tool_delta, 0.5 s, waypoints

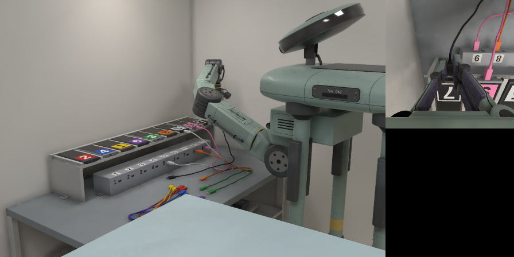R 90 422 1879, 0 100 0, -60 0 -80, 12. Base. Camera 570, 0 23 97, 100 2 0

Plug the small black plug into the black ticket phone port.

R485500500500499500488 B500500500
